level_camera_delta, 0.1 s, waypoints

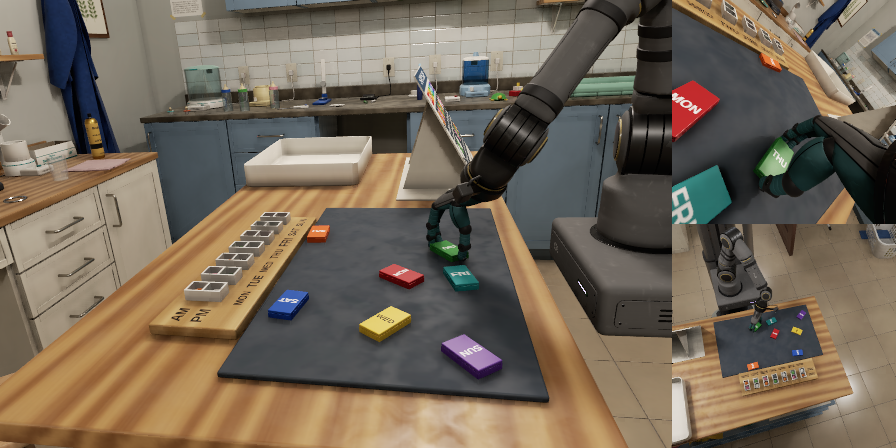R 162 310 714, 0 100 0, -46 0 89, 52, tips 14 10 105, 19 76 107, 5 74 105. Base. Camera 332, -2 34 94, 100 6 0

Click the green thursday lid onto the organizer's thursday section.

R499489498500500500486t501525495i499494501m500480496 B500500500
